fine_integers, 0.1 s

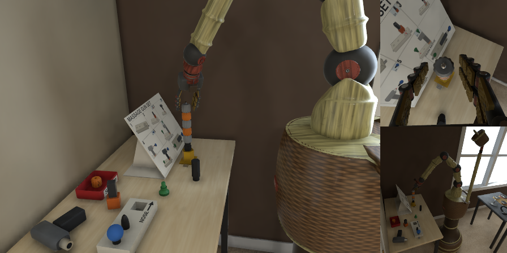R 548 -325 1032, 23 -50 -83, -90 -43 1, 62. Base. Camera 340 821 1370, 16 -92 -35, -99 -15 -4
54832,-32485,103213,23166,-14604,6908,6157,0,0,0

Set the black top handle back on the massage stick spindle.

54327,-31370,103395,23172,-14608,6899,6160,20,-5,0
